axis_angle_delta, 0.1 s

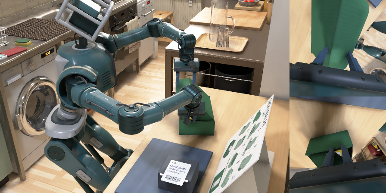R 498 -127 886, 1 48 -88, -100 2 -1, 23. L 482 25 984, 0 0 -100, -100 1 0, 60. Base. Camera 403 -1393 1682, -7 88 -47, 100 7 -2

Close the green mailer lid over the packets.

right position: 0.0 -0.1 -1.2; rotation: -1.00 0.01 0.10 1.1; gripper: 2.2
left position: -0.7 0.0 -2.1; rotation: -0.01 -1.00 0.00 11.3; gripper: 6.0
base: 0.0 0.0 0.0
